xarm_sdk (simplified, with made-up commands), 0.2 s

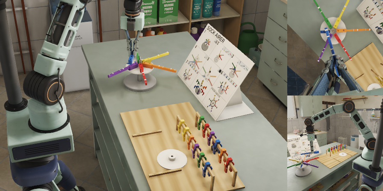R 441 355 1076, -1 0 -100, 91 -42 -1, 7. Base. Camera 3 -1294 1980, 24 80 -55, 96 -28 0
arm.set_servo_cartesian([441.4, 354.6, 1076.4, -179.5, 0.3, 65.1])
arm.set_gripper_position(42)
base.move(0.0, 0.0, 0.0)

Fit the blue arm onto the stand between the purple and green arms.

arm.set_servo_cartesian([440.8, 384.9, 1073.3, -179.7, -0.2, 89.5])
arm.set_gripper_position(1)
base.move(0.0, 0.1, 0.0)
